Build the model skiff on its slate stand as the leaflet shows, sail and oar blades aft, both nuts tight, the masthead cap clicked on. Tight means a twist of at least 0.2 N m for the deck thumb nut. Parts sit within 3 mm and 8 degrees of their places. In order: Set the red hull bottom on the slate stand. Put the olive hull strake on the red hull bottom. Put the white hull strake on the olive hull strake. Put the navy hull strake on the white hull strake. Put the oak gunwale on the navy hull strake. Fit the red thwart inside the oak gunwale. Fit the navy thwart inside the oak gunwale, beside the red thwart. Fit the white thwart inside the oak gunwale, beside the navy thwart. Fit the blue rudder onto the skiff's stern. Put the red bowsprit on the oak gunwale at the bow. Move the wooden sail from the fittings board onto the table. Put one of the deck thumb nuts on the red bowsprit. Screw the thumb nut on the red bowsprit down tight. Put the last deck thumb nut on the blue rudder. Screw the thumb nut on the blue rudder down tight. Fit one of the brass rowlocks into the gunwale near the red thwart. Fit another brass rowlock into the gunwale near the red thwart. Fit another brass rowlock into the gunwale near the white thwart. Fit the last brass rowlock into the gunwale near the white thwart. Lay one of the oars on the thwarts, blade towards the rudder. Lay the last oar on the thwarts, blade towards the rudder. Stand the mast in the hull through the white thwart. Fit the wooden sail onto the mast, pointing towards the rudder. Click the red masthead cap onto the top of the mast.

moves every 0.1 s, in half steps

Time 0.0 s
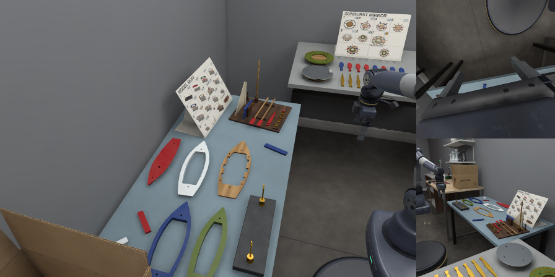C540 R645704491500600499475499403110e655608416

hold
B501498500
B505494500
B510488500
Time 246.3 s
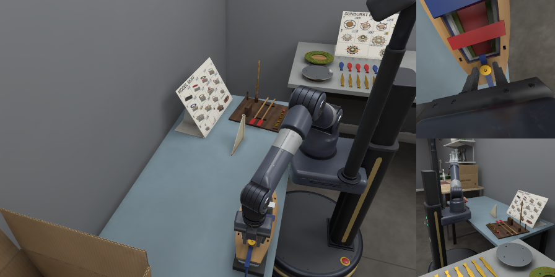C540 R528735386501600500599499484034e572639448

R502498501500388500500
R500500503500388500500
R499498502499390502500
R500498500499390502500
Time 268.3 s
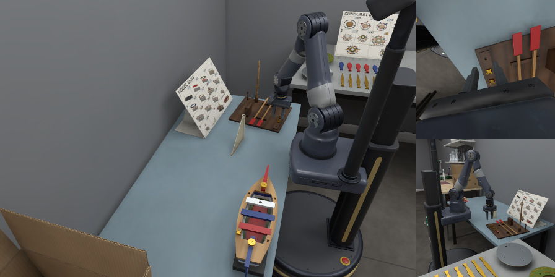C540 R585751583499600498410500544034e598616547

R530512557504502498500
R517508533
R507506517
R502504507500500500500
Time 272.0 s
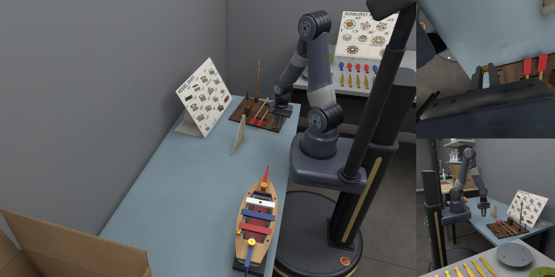C540 R580749557501600500410501543015e596611536

R472472379499496502500
R474472380
R474472380497498500500
R471472380497496500500
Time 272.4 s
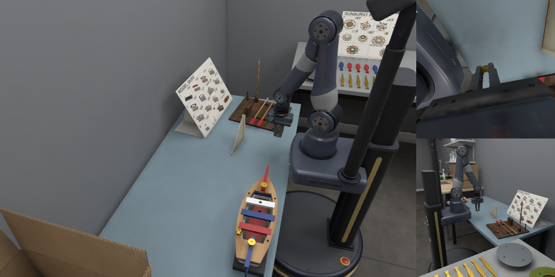C540 R575743531501600501409501541015e600606516

R471472380
R471474380496496502500
R471474380
R471472380497498500500
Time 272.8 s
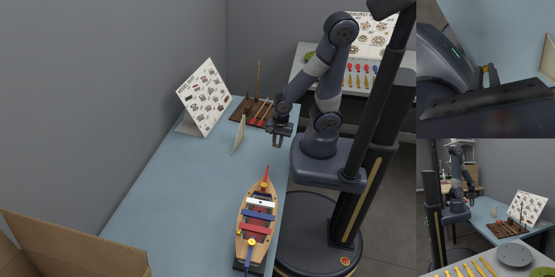C540 R569737506501600501408500539015e609604506

R471472380497498500500
R473472381497496500500
R471472377
R471472377497498500500
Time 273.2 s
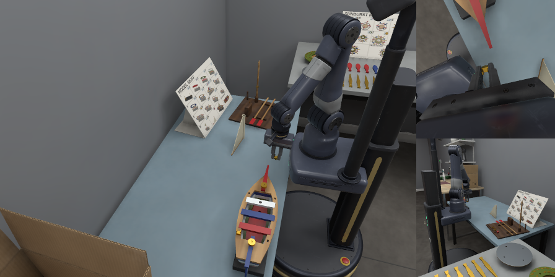C540 R563731480500600502407500537015e609604503

R471472380496498499500
R471472380496496499500
R470472379
R471472380498498499500
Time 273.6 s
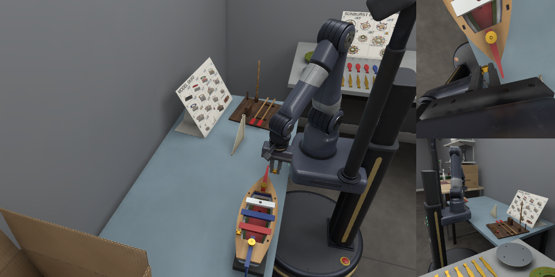C540 R557725454500600501406500535015e602606495

R472472379500496500500
R472472379
R471472380497498500500
R470472382497498500500
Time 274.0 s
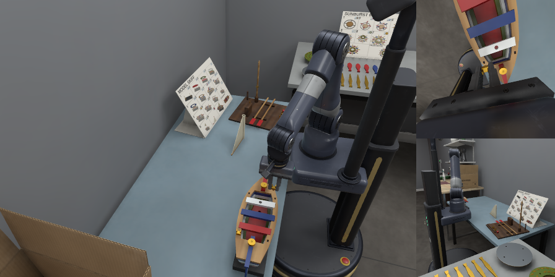C540 R550719428500600501405500532015e595609483

R471474383498496499500
R473478384
R473490387499498502500
R476506393499496502500
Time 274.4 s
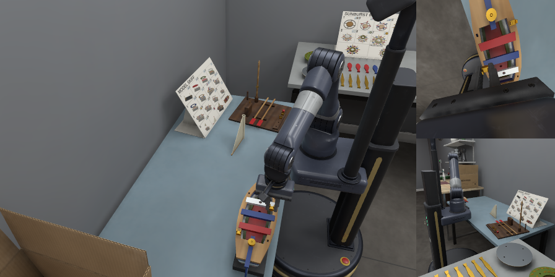C540 R544716403500600501405500530015e588617467

R479536411
R484560433
R491566461
R497560482
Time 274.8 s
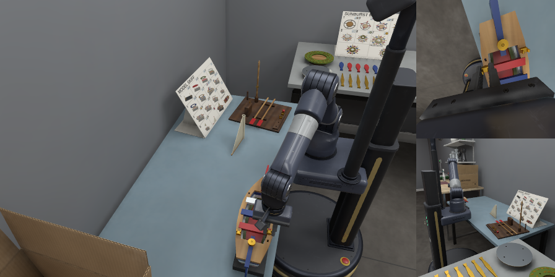C540 R542728390500600501404500529015e581628454

R498542496
R499522502
R500508503
hold
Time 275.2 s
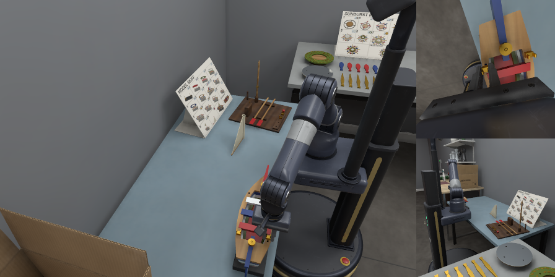C540 R541733389500600501404500529015e580631451

hold
hold
hold
R500498503
R502498504
R502498504
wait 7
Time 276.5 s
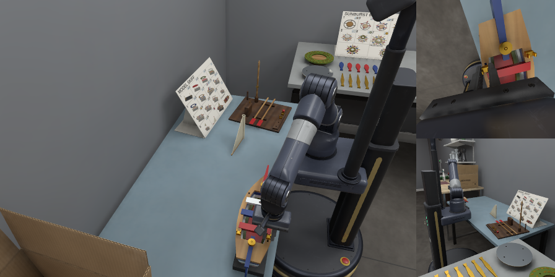C540 R542733390500600501404500529015e580631452

R500504503500498500500
R500508503
R502510501
R502510501
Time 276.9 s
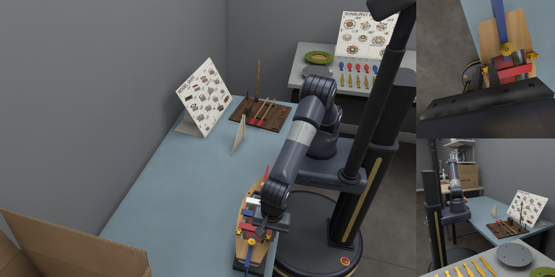C540 R542735390500600501404500529015e580631451

R500512500
R499514502
hold
hold
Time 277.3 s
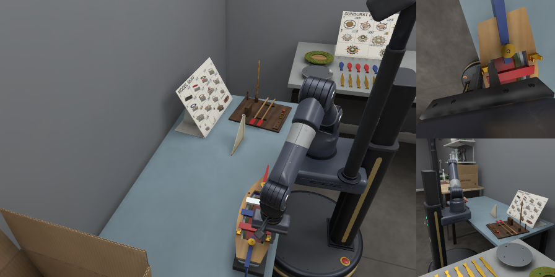C540 R541737390500600501404500529015e579632450

R502500501
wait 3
R502500501498500499519
hold
hold
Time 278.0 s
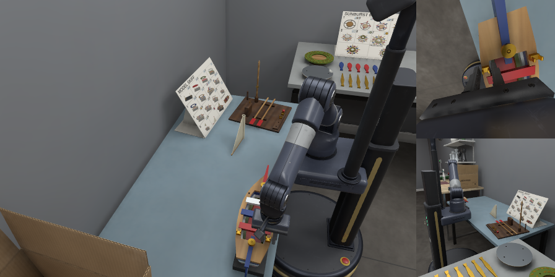C540 R542737390501600500404501529030e579632450

R500498503
hold
hold
R502476501
R502452504
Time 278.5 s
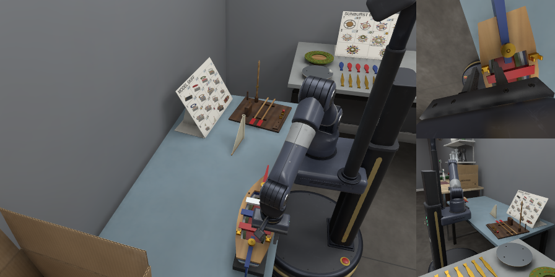C540 R542736390501600500404501529034e579632451

R501424520
R502414541
R506432576500502500500
R511464607
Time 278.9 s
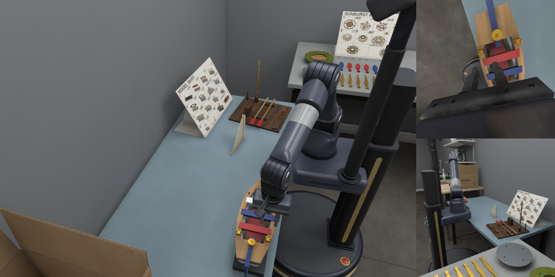C540 R542720399501600500404501529034e584622462

R511494623500504500500
R509512627
R510518630502502501500
R512518627502502501500
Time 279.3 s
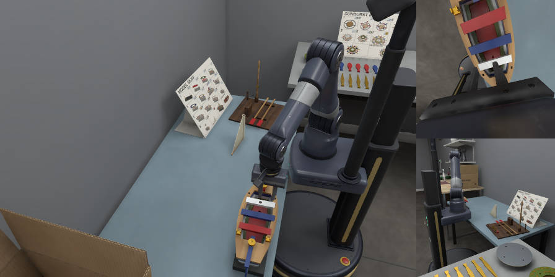C540 R544721426500600499405500531034e589612478

R515518629503504500500
R515518629501504498500
R515518627
R517518628502502501500
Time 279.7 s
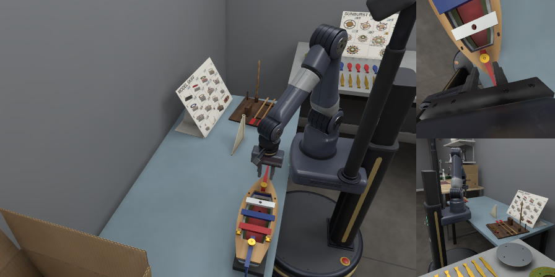C540 R547725454501600499406501533034e595607491

R518518626502504501500
R519518628
R522518630503504500500
R525518627
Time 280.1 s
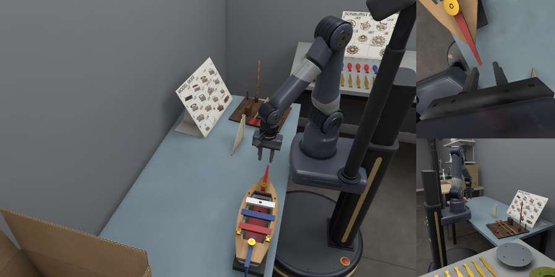C540 R552729481501600499407501536034e602605501

R526518626503502500500
R526518626502504501500
R529518625
R534518627503502500500
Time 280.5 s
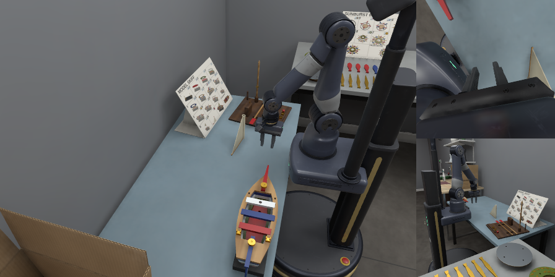C540 R558733508500600499407501538034e606605507

R533520624503502500500
R535520622503504500500
R541518625
R543518622503502500500
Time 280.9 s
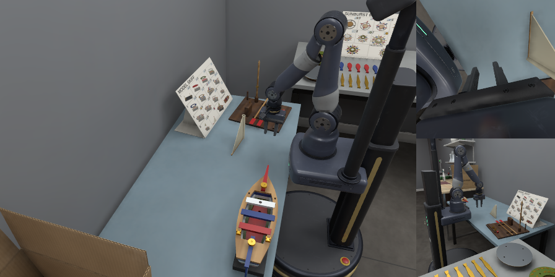C540 R566737534500600498408500540034e602605513

R545518623501502498500
R548518625503504497500
R549520621
R550520622503502500500
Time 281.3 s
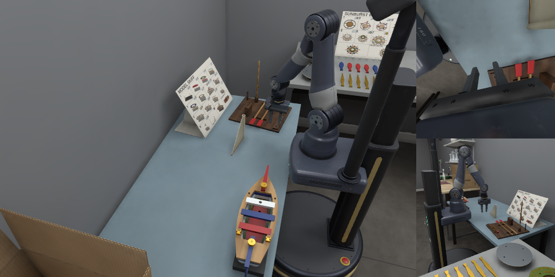C540 R577742560500600498409501542034e599608528

R549518621503502500500
R550518620501504498500
R547522617
R544526609503502497500
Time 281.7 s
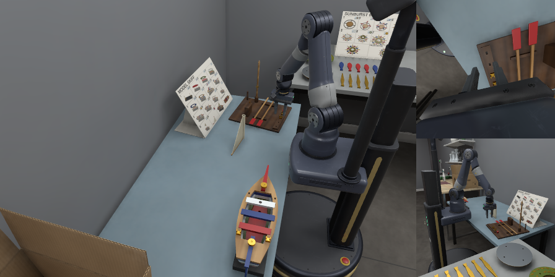C540 R587746585499600498410500544034e601614546

R535530583504502498500
R521530555503502500500
R509524529
R501514511
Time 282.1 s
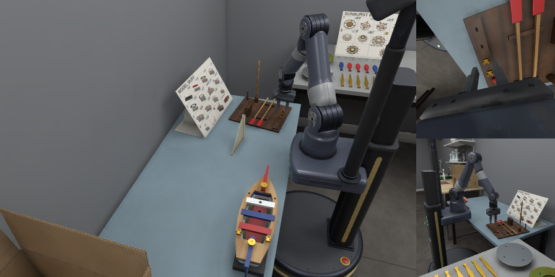C540 R592752598500600499411500545034e602620557

R500506503
hold
hold
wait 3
R500500497
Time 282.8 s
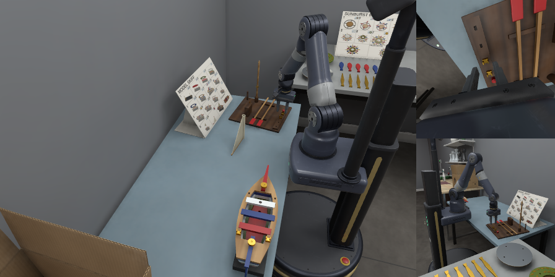C540 R592753598500600499411500545034e602621557

R498500496
hold
hold
hold
R500520500
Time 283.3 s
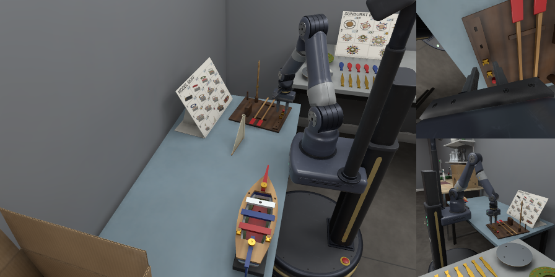C540 R592753598500600499411500545034e602621557

R500540500
R501548498
R501544498
R500526500
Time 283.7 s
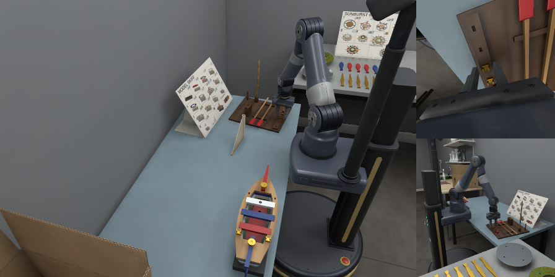C540 R592763598500600499411500545034e600626564

R500508500
hold
hold
R500498497500500500466
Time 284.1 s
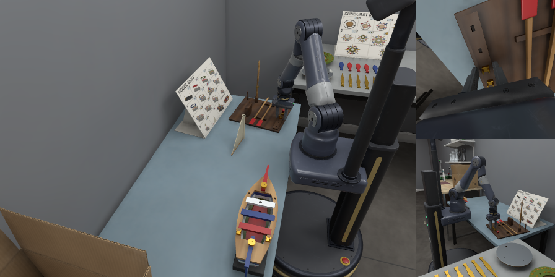C540 R592764598500600499411500545034e600627565

hold
hold
R500500500
hold
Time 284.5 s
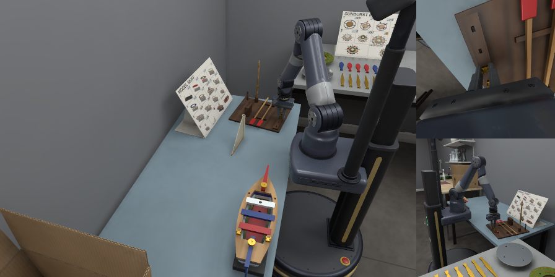C540 R592764598500600499411500545015e600627565

hold
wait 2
R500480500
R498458493
R489440467
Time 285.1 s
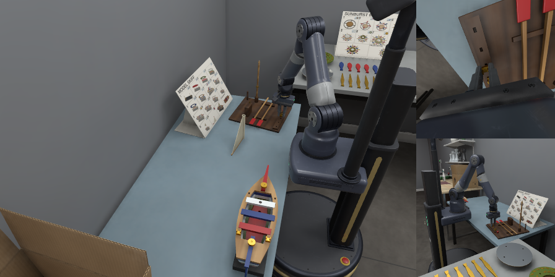C540 R592758596500600499411500545015e601624562

R476434439500498500500
R467448413
R458464395500496500500
R456476388
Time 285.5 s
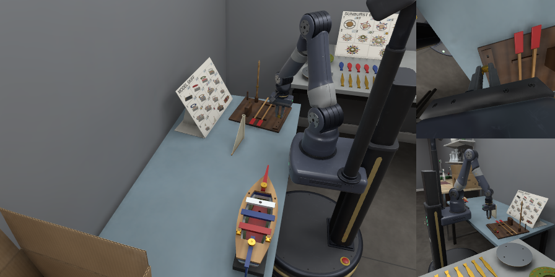C540 R584747577501600500410500543015e599614544

R458478387497496500500
R458480387497496500500
R454480384499496502500
R455480387499496502500
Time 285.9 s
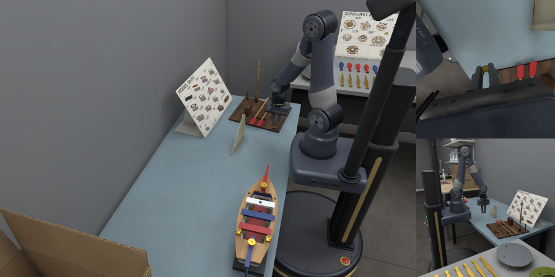C540 R575743552501600501409501541015e598608527

R456478386499496502500
R454478384497496500500
R453480386496496502500
R453480386
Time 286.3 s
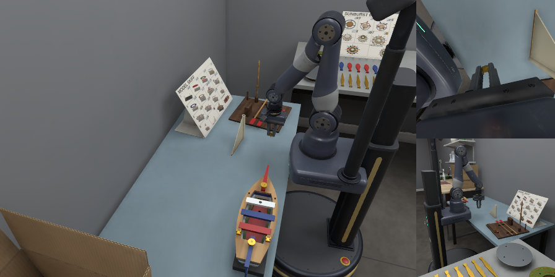C540 R565738528501600500408501538015e601605513

R453478386499496502500
R454478384
R455480387497496500500
R455480387
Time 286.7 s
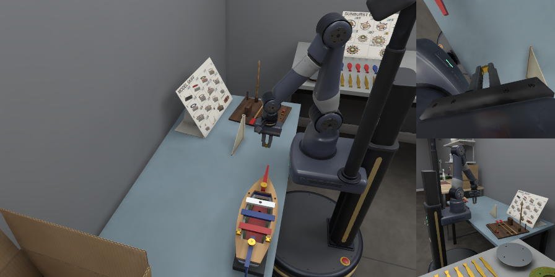C540 R556734503501600502406500535015e603605506

R453480386497496500500
R453478386
R454478384497496500500
R453478386
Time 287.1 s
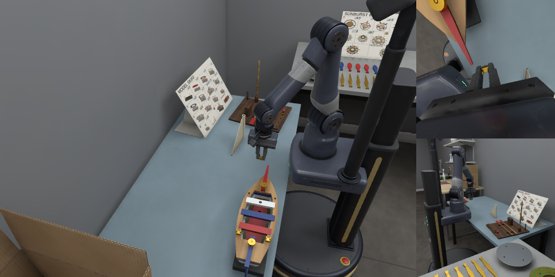C540 R546729479501600501405500533015e598606500

R453480386497496500500
R453480386497496500500
R453482386
R458494393497498500500
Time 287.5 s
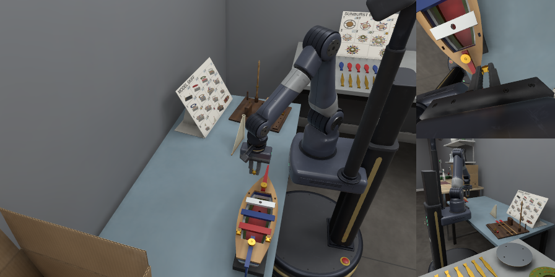C540 R536725454501600501405500531015e589609490

R462508404497496500500
R471524433
R485536466
R495530488
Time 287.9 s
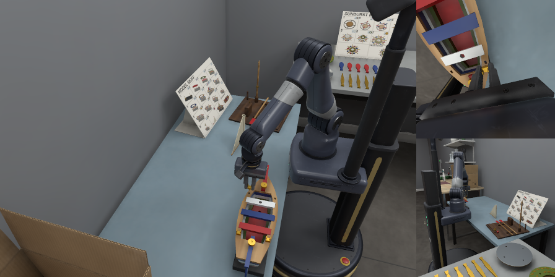C540 R531731441501600500404501529015e581614480

R498516496
R500506500
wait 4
R500498503
R502498504
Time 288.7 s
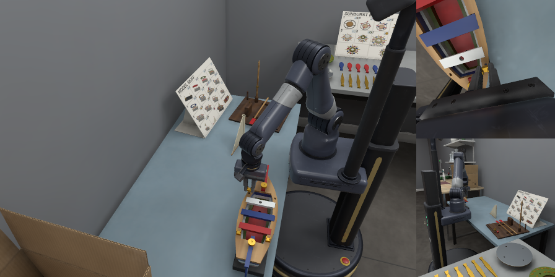C540 R531733441500600500404501529015e579615479

hold
hold
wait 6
R502504501
R502510501501498498500
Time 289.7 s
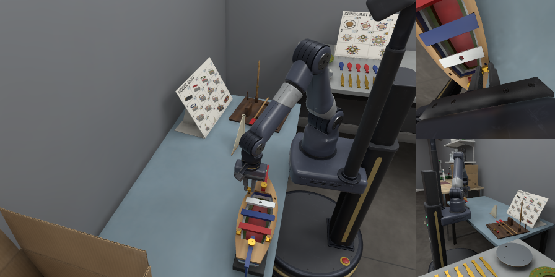C540 R531733441500600500404501529015e579615479

R502512501
R500510500
R502510501
R502514501
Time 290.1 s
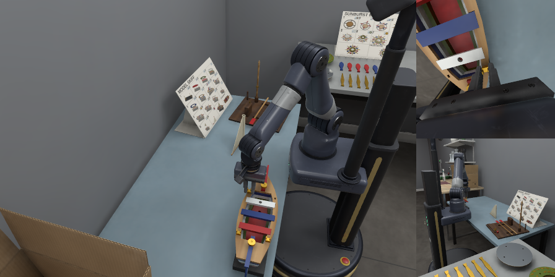C540 R531736441501600501404501528015e578617478

R500510503
hold
hold
R502500501
R502500501500500500519
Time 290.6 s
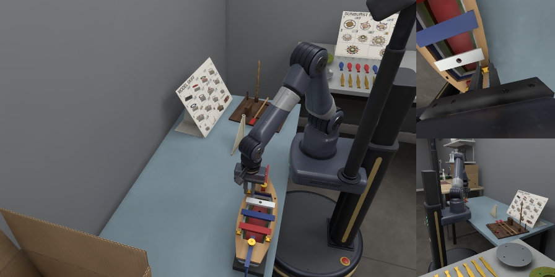C540 R531737441501600500404501528015e577617477

hold
hold
hold
hold
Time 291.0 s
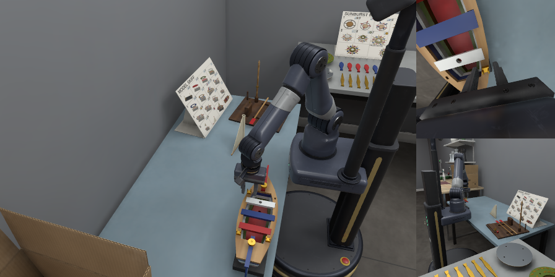C540 R531737441501600501404501528034e577617477

hold
R502478501
R503454505
R514438530499502502500
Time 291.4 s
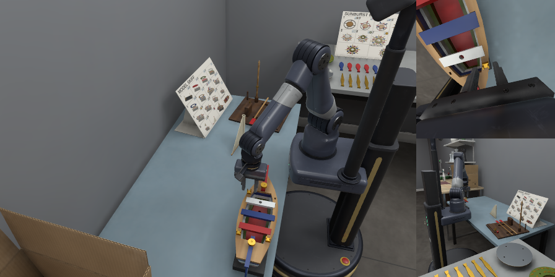C540 R532731442501600500404501528034e580615479

R523438559
R536466589500502500500
R544500609501504498500
R547516617
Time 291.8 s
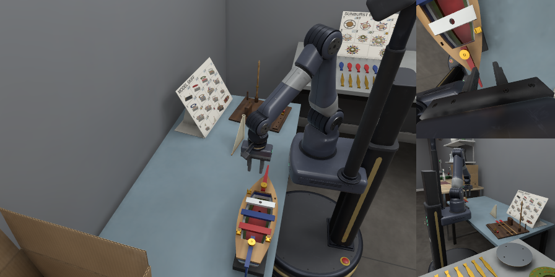C540 R539726462501600500405501531034e591608492

R546520619502504501500
R549520621502504501500
R549520618
R547522620501504498500
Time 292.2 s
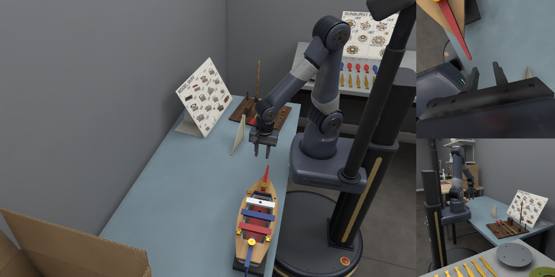C540 R550730488501600500406501533034e600605501

R547522620
R547520620503504500500
R547520620
R547522620502504501500
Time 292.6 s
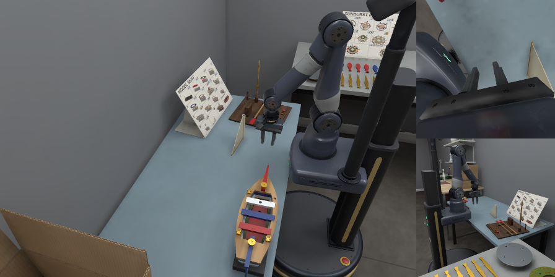C540 R560735513501600499407501536034e605605507

R546522619
R547522620503502500500
R546520619504504498500
R546520619
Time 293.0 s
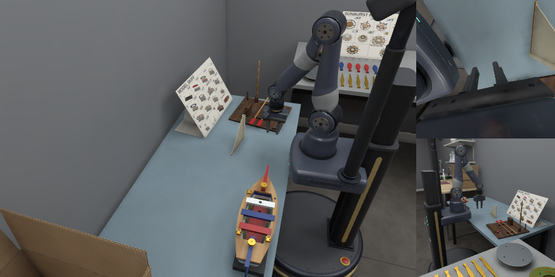C540 R570739538500600499408500539034e602605514

R547522620501504498500
R547522623
R547522623503504500500
R547522623
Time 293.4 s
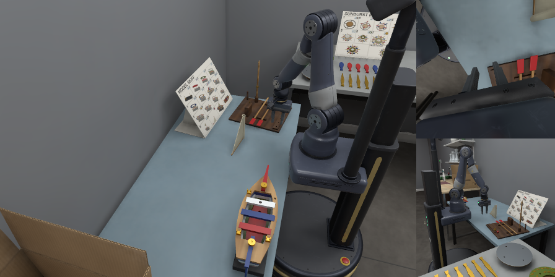C540 R580744564499600498409500541034e599609530

R547522620503504497500
R546522621
R546522621501502498500
R546522616501504498500
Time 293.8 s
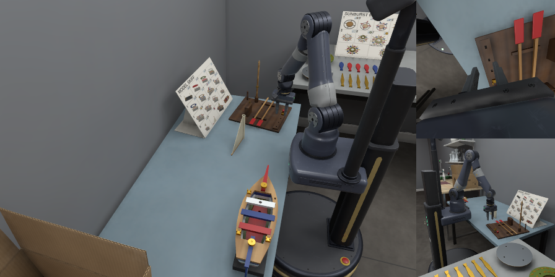C540 R590749589500600498410500543034e601615548

R544522609
R533518584503502500500
R524514561
R513510535
